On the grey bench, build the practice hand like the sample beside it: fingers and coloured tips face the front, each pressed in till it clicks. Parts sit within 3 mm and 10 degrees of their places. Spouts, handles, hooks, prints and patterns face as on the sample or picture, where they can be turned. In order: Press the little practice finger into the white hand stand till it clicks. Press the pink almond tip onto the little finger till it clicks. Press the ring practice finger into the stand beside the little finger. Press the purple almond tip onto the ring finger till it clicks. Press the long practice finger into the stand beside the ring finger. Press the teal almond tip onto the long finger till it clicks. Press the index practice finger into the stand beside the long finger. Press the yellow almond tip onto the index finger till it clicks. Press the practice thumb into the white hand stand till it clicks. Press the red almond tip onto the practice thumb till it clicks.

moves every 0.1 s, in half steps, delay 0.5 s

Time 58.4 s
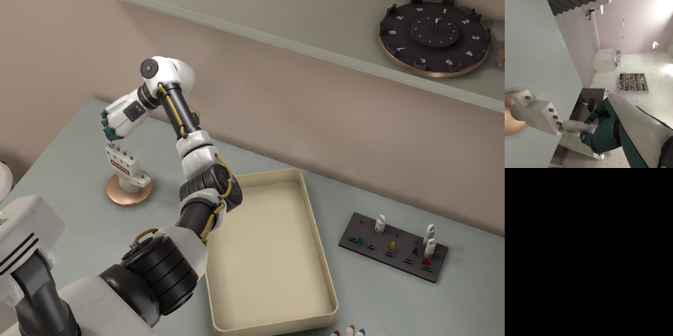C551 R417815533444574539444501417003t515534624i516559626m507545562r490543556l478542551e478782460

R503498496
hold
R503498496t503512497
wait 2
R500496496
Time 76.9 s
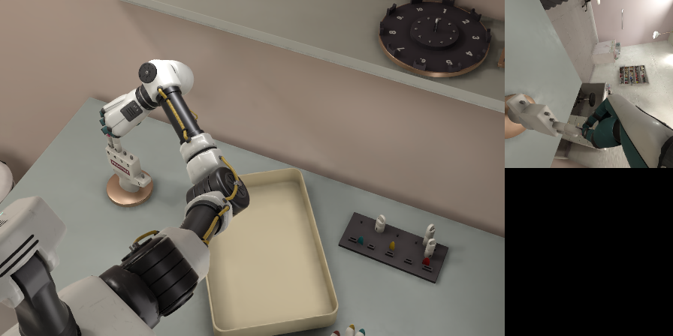C551 R417813532449575541438500422000t513541624i517551625m506545563r489543557l478542551e481783459

hold
R499518498t509526487i505474487
R499522498t510528486i506473486
R499524498t507527488i506471485
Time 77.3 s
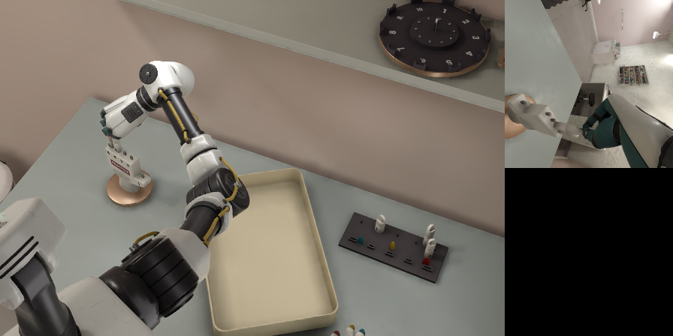C551 R417814532448575542438500422000t512541624i517551625m506545563r490543556l478542551e481783459

R499522498
R497512499
R496502502t507520492i504478489
R496494502t503507498i502492497
R498490501t500499500i500501500
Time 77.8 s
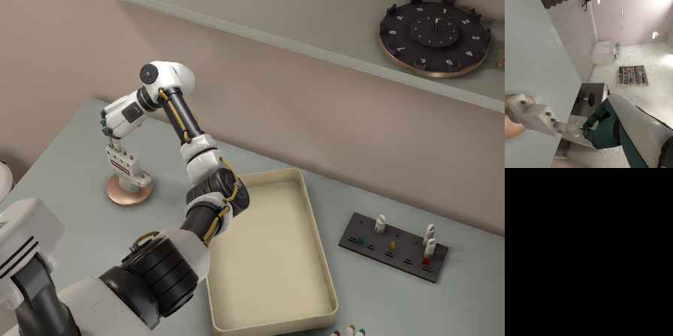C551 R417814532448574542437500422000t511541623i517551625m506545563r490543556l478542551e481783459

Rt499496500i499503500
Rt499495500i499504500
R497494495t503491500i498510499m500500502r500498503l501498502
Rt505492501i499508500m500499507r500499503l500499503
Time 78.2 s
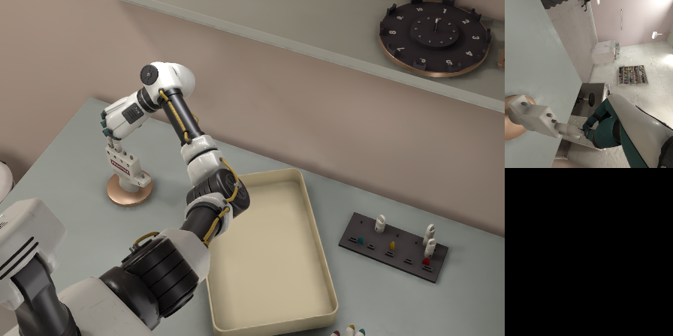C551 R417814531448575541437500422000t509542623i517550625m506545563r490543556l478542551e481783459

Rt505497501i499505500m500499505r500498506l501498506
Ri500501500m500499506r500499504
R502496499498500501500m500501504r500500502l500500503
R504492503488504507500i500499500r500500502l500500502
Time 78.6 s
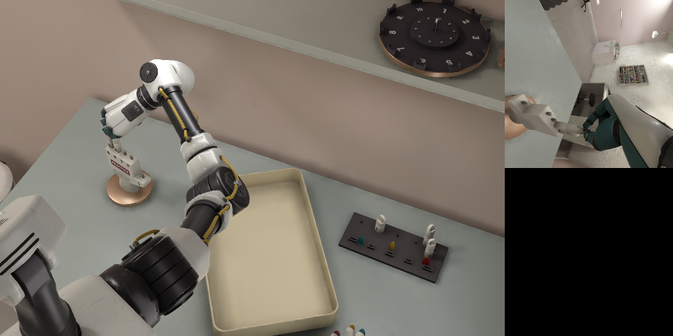C551 R417814532449576541437500422000t509538623i517554626m506545563r490543556l478542551e481782459

R503488505479506511500m500500502r500500502
R502488504482504509500r500500502
Rt501500500r500500502l501500501
Rm500500501
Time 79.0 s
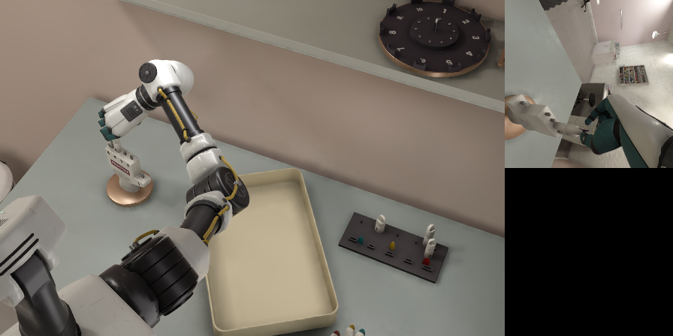C551 R417813532449575541437500422006t514532624i516562625m506544569r490541562l478539557e481783459

Rt500505500i500495500m500499502r500499501
Rt500505500r500499501
Rt500505500i501495500
Rt500505500i501495500
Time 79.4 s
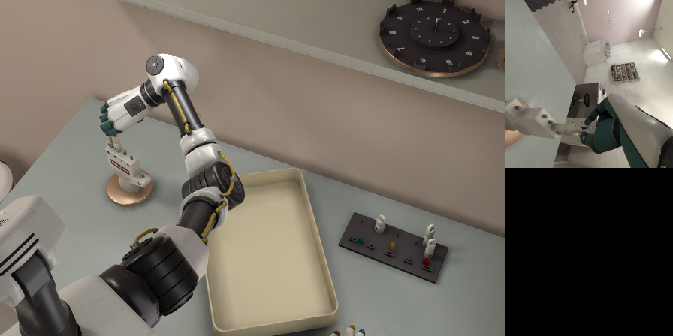C551 R417812533445576534436488424005t514533624i516561625m506544573r490541564l478539559e479780461

Rt500505500i501495500
Rt500502500
Rt501505498i501493497m500500499r500500499l500500499
Rt502511496i502488495m500500497r500500497l500500497
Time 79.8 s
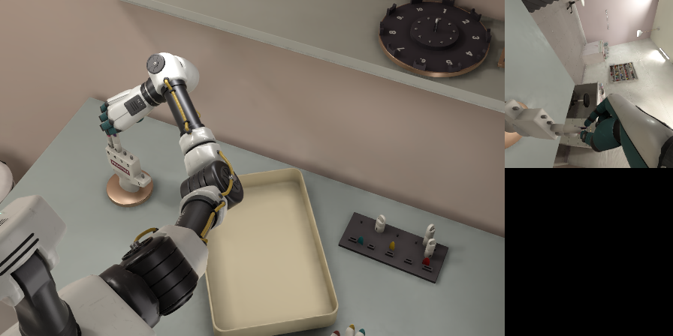C551 R417812533445577534436488424000t515536625i516557626m506543574r490540566l479539560e479780461

Rt501514494i502486494l501500497
Rm500500497r500500497
Rt501514495i502486494m500500497r500500497l501501497
Rt502513495m500500497
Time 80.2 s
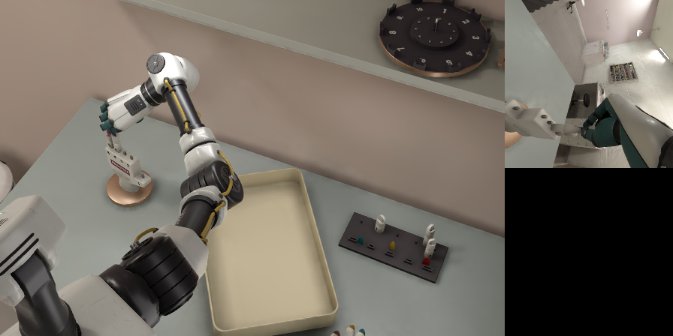C551 R417812533445577534436488424000t515540625i517554626m506543575r490540566l479539560e479780461

Rm500500497r500500497l500500498
Rm500500497r500501497l500500498
hold
Rm500500497r500501498l500501498
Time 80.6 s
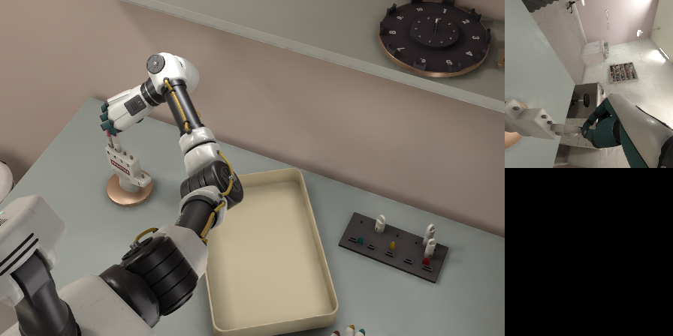C551 R417812533445577534436488424000t515541624i516552625m507543571r490540563l479539557e479780461

R500500496t503519492i504480491m500500497r500501498
R502506495t503521491i504478490l500501499
R502510495m500501498r500501499l500501499
R503516496r499501499
R501518497m500501499r499501499
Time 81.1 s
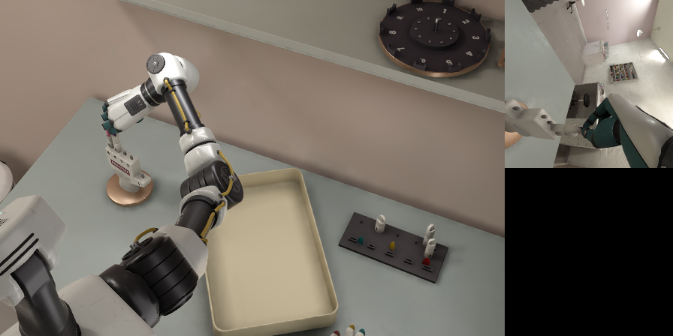C551 R417812533445577534436488424000t515541624i516552625m507543566r490541558l479540553e479780461

R501518497i504477489r500501499
Rt506520492
hold
hold
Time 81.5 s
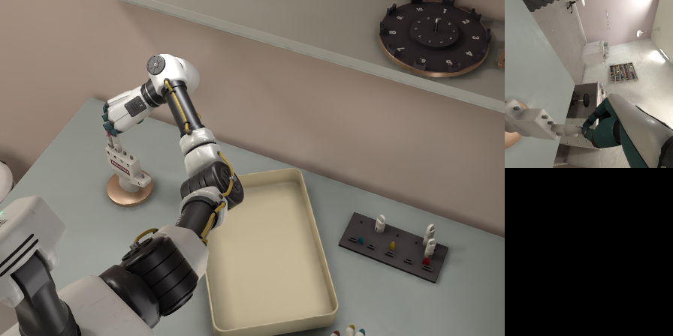C551 R417813533445576534436488424000t514542623i517552626m507544563r490542557l478541551e479780461

R500502500t504510496i502488495
R500490500t500500499i500499500
R499490498t500498500i500502500
Rt499496500i499503500
Rt500493500i499506499m500500502r500499502l500499501
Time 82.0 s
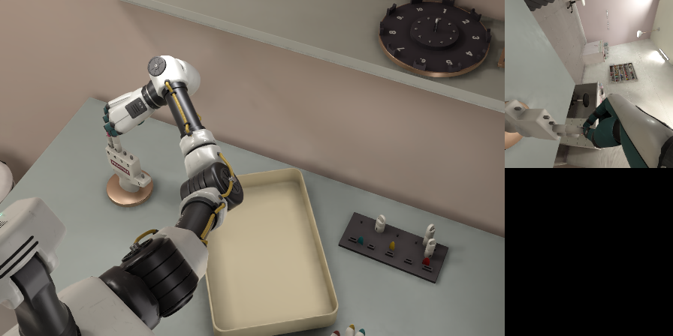C551 R417814533444576534436488424000t512543623i516553626m507545563r490543556l478541551e479781461

Rt501493501i499507499m500497504r500497503l501497503
R500494496t502495501i499504500m500499507r500498506l501498505
Rt502498501i500501500m500500504r500499504
R494488501500504500500t502499500m500500502l500500502
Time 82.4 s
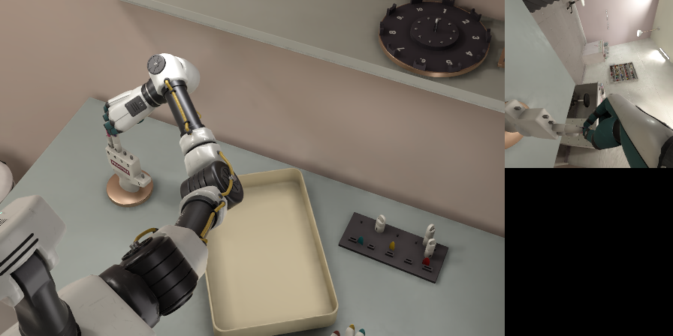C551 R417813533445577534436487424000t512541623i516555626m507545563r490543556l478541551e479780461

R488476507501510502500m500500502r500500502l500500502
R487470514504522503500
R495472516506538503500m500500502r500500502
R508480514509550504500m499500502r500500502l501500502
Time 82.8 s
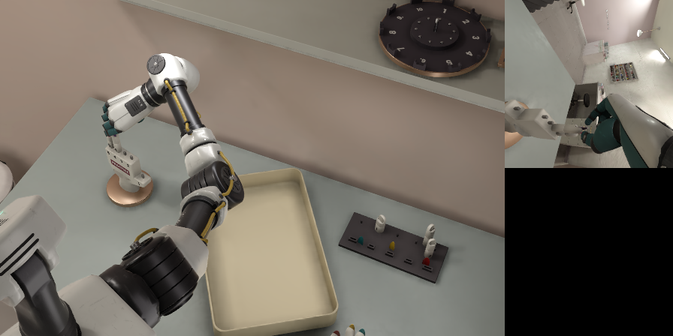C551 R417812533445577534436488424003t513534624i515562626m507543568r490540561l479539555e479780461

R516486509511556503500m499500502r500500502
R523494508511556503500m500500502r500500502
R523498508511558503500m500501502l500500501
R523502506510556501500t500490500i499510500
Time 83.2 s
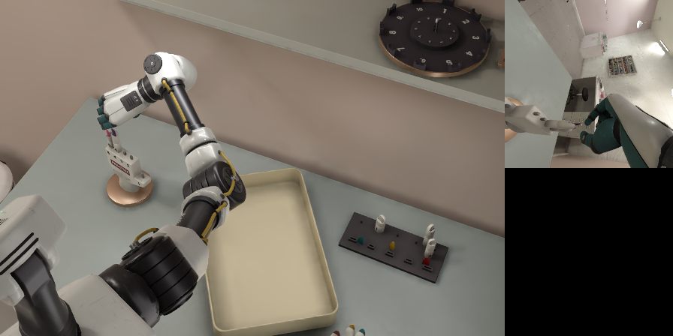C551 R416809536449576540428488431004t515533624i516561625m507543571r490540563l478539557e480780461

R522502504510552501500
R523504506510550501500
R528506505509552500500
R530508504510554497500
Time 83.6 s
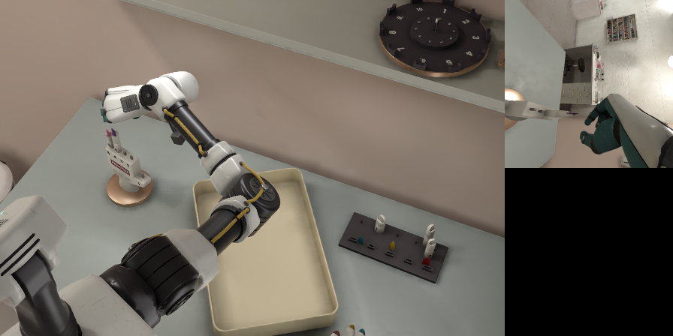C551 R420807539467572562408490463004t515533624i516561625m506543573r490540565l479539559e496781454

R534508504510554497500
R540510506509556495500
R544512506508560493500
R544512506508560493500
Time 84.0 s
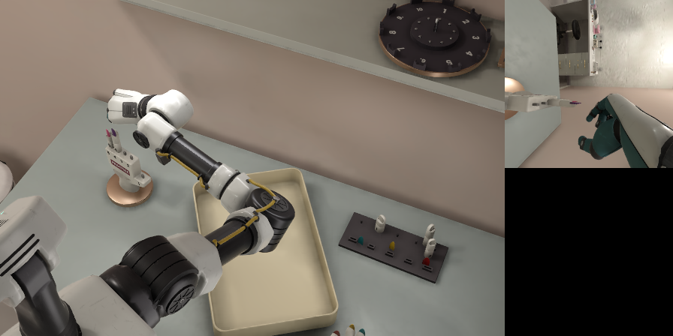C551 R426808541492567574400491497018t515524624i515570625m506544574r490540566l479539560e503784447

R546514505508560493500
R550516505505560493500
R556518502505560493500
R560516502502560492500
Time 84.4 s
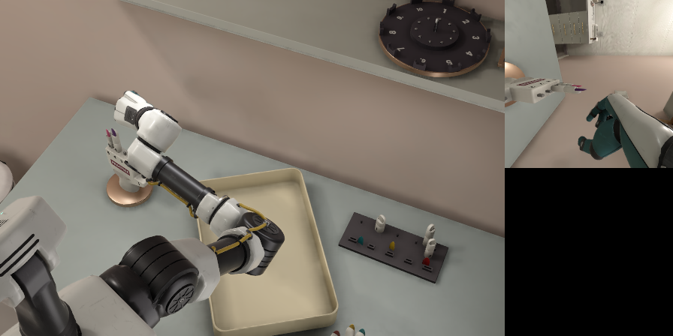C551 R435810543521563575406492534019t515523624i515571625m506544574r490540566l479539560e498795441

R564518500502560492500
R566518501501560493500
R572520498501560493500
R579518494501560493500
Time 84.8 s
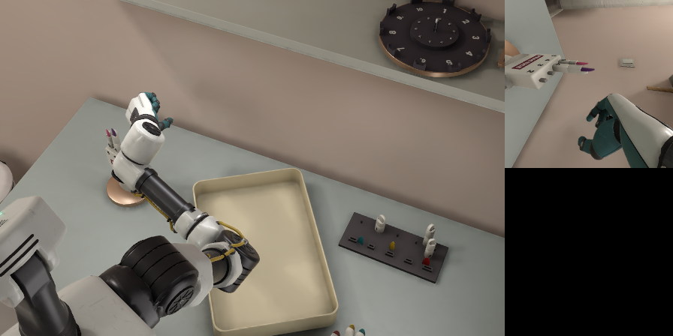C551 R446814543552559562427493568019t515523624i515571625m506544574r490540566l479539560e486805437

R587520489499560494500
R595522487497558495500
R602522483498556496500
R608522481499554498500
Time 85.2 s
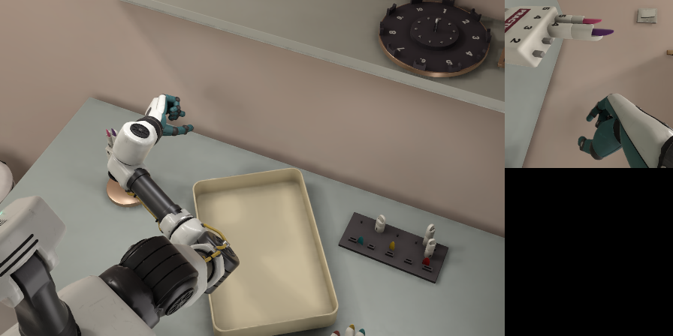C551 R459818543575555537459494591019t515523624i515571625m506544574r490540566l479539560e476807438

R611522474498550501500
R612520471499544503500
R612520467499538503500
R611518465502532504500
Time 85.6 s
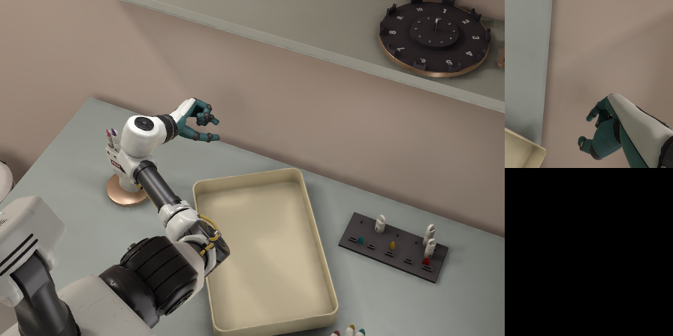C551 R478823540585552503499496600019t515523624i515571625m506544574r490540566l479539560e472804442

R610516463502530504500
R609516462501526506500
R608516460501524506500
R607516458503520505500
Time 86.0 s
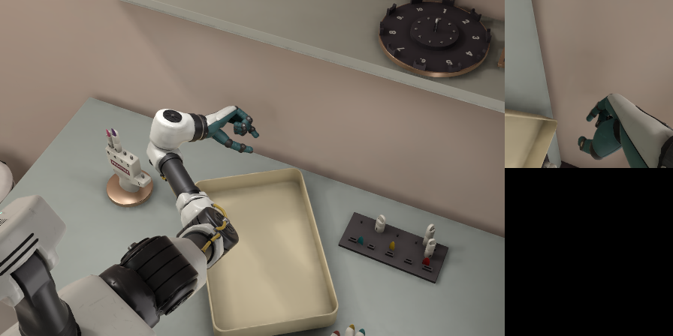C551 R500828534581553475532497595019t515523624i515571625m506544574r490540566l479539560e476799447

R608514455504518507500
R607514454504516507500
R605512455504514507500
R604514453504512507500
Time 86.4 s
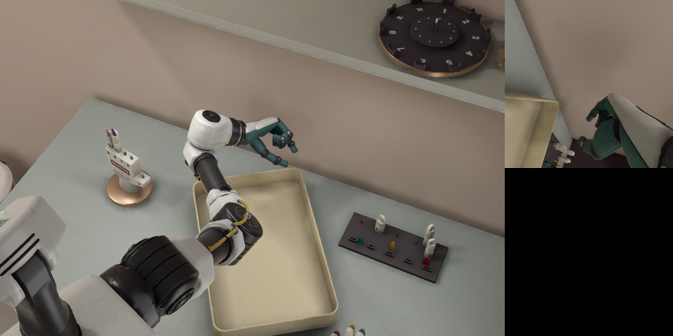C551 R522832527572556460550498587019t515523624i515571625m506544574r490540566l479539560e488795447

R606512452507510508500
R604512448507508508500
R603512447507506508500
R600512446507504508500
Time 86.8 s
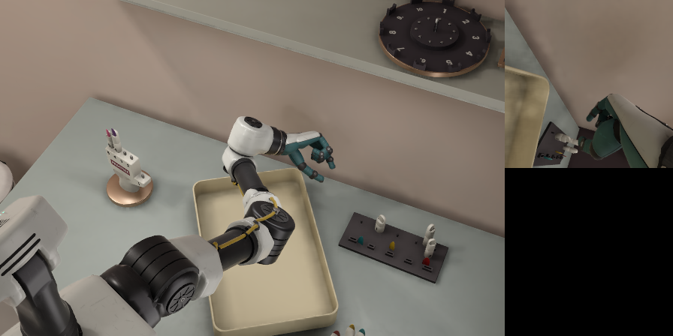C551 R544837518564560452561498580019t515523624i515571625m506544574r490540566l479539560e503789443

R602510445507502508500
R599508444505502509500
R595508444505500509500
R582506449507500508500
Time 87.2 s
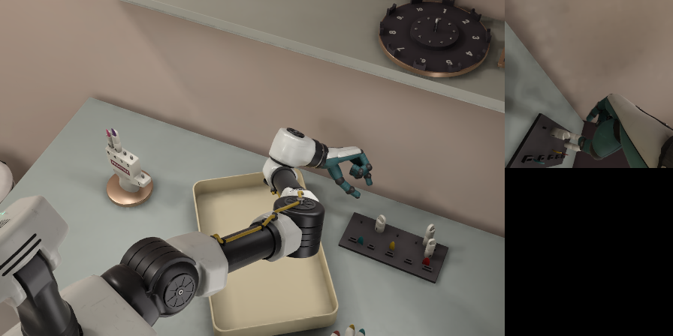C551 R565841509558565451566499575019t515523624i515571625m506544574r490540566l479539560e518778439

R559504457505498504500
R538500466
R516496480
hold
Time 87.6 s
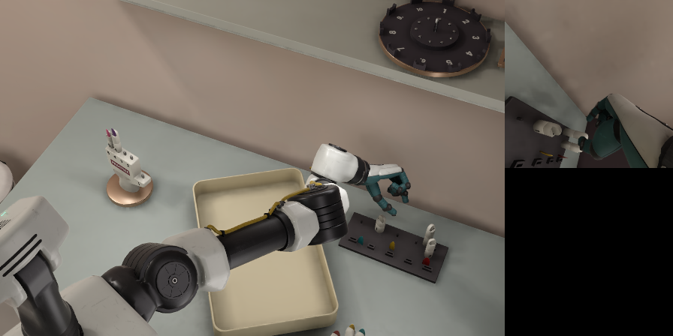C551 R586844499553570452567500574019t515523624i515571625m506544574r490540566l479539560e527765436

hold
R495492496
hold
hold
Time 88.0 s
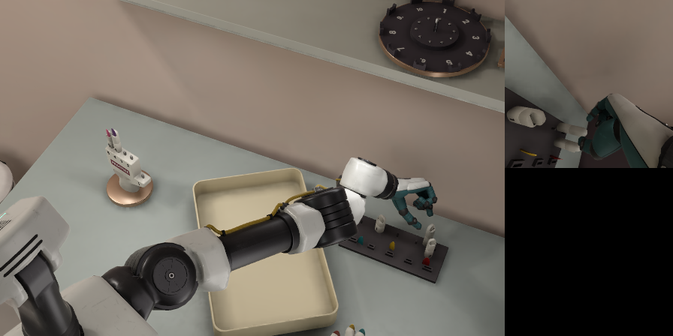C551 R598847492551573454567500574019t515523624i515571625m506544574r490540566l479539560e530762433

R502502487
R510512481
R513518477501500502500
R508516482t500505500i500495500
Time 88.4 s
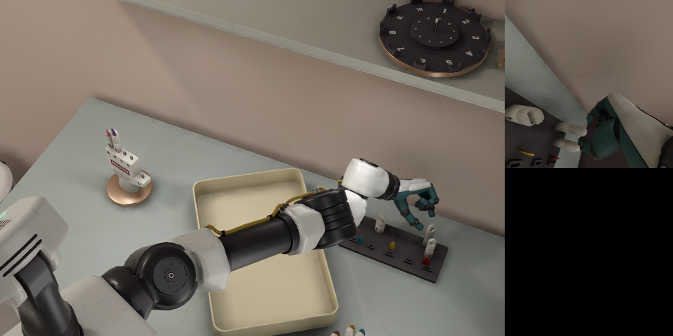C551 R599847492551573454567500575019t515523624i515571625m506544574r490540566l479539560e530763433

R502508487
Ri500495500
R494494497t500503500i500495500
Rt500503500i500495500
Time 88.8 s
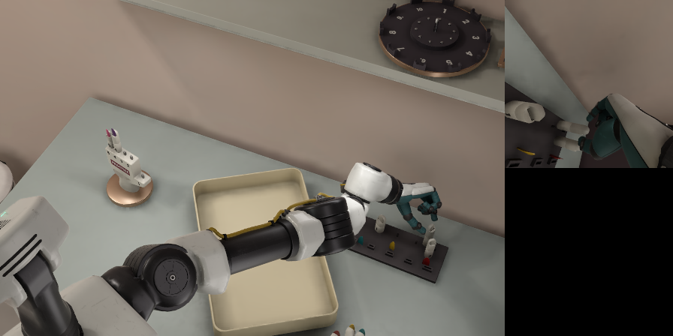C551 R601849490551573454567500574019t515523624i515571625m506544574r490540566l479539560e530766431

Rt500503500i500495500
Rt500503500i501495500
Rt500501500i500498499
Rt501505499i501494498m500500499r500500499l500500499
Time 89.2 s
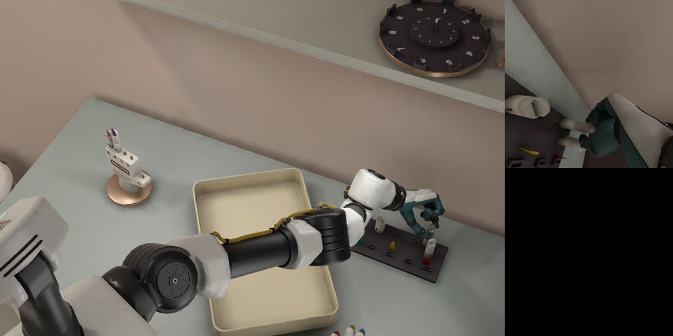C551 R602852488550573455567501575012t515528624i515566625m506544574r490540566l479539560e529772429

Rt501509497i501491497m500500497r500500497l501500497
Rt501511497i501490497
R494490497t501512497i502489497m500500497r500500497l501501497
R485476501497500495500t501511497m500500497r500500497l501500497
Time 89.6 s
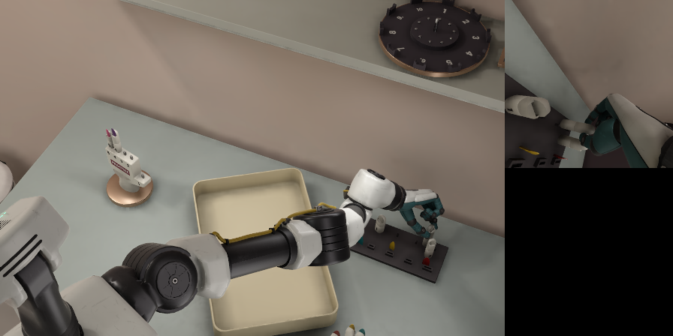C551 R602852488550573455567500575008t515530624i515561626m506544574r490540566l479539560e529772429

R473462508494500489500m500500497r500500497l500500498
R447450520489496476500m500500497r500500497l500500498
R422444528486494466500
R404442536490490460500m500500497r500501497l500501498
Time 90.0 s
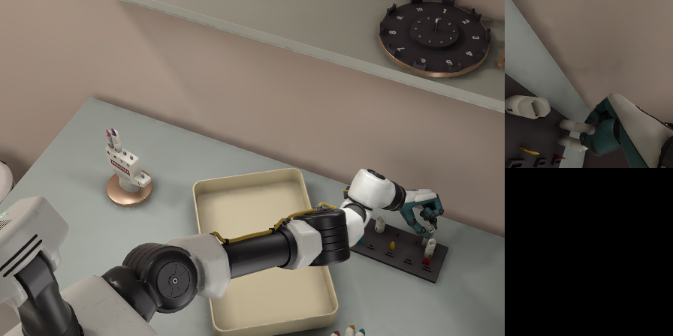C551 R602852488550573455567500575006t515531624i516560625m506544572r490540563l479539557e529772429

R396442535493488461500
R394450530497486465500m500500497r499501498
R391456525497484470500m500500497r499501499l500501499
R386466516498482476500
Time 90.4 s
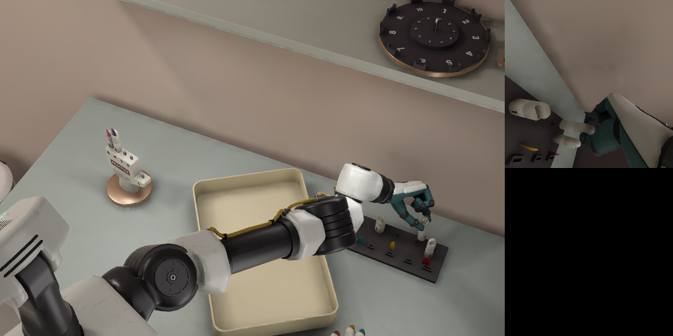C551 R596846491559565452565497576006t515531624i516560625m506544568r491540559l479539554e530766432

R383476511498484483500
R381486507496484488500t502511497m500501499r500502499l500501499
R379496504493484495500
R380500501490486499500
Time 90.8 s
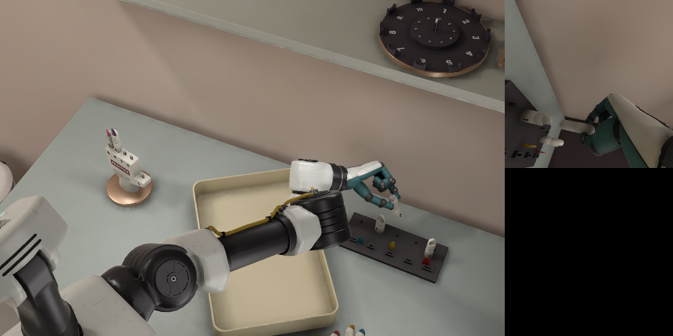C551 R576835499577546456556484582006t515531624i516560625m506544565r490541557l479540552e528766434

R380504501490486503500
R382504500491488505500
R382502500491488505500
R380498501492488507500
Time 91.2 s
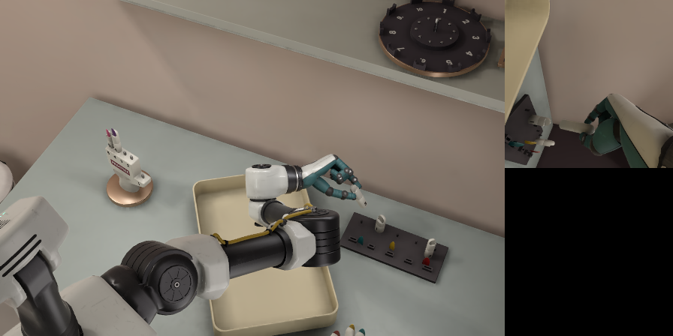C551 R554831502587536465544480588006t515531624i516560625m506545563r490543556l478542551e526775431

R382496500492488507500
R380494501491488509500
R383492502491490509500
R383488502494490510500
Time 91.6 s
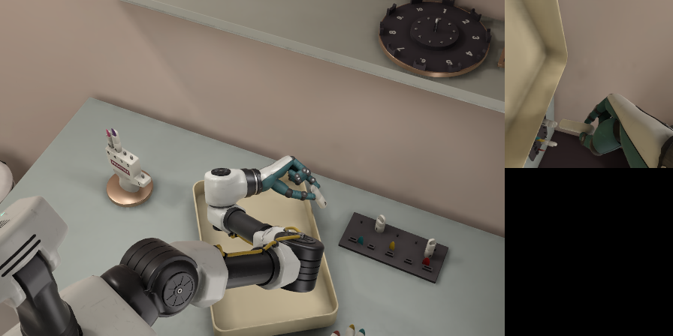C551 R530832502589536471536487593007t516531624i516560625m506545562r490543556l478542551e518790428

R385486501495492512500
R383484502496492514500
R385486501496494514500
R385492498498498517500
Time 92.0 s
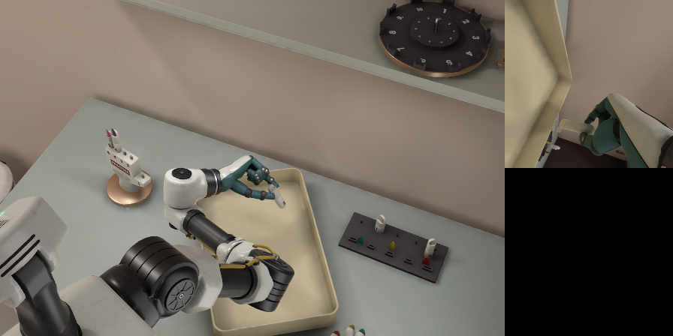C551 R506832503589539476528494596007t516531624i516560625m506545562r490543556l478542551e503804426

R385498498502502520500
R389510496503508523500
R394528493504514525500
R406548490507522526500
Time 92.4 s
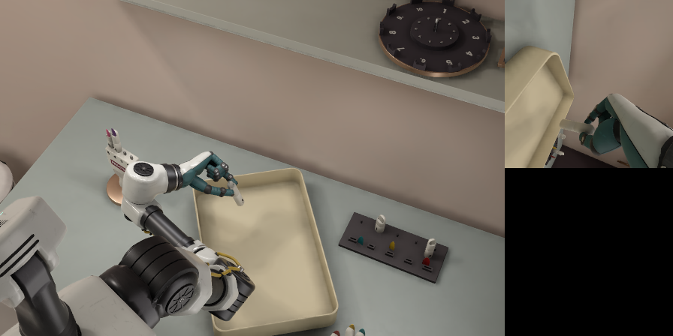C551 R483830504587546480523499597007t516531624i516560625m506545562r490543556l478542551e484812426

R418564487509526525500
R436574487510528522500
R454574486507526517500
R472560490506518511500
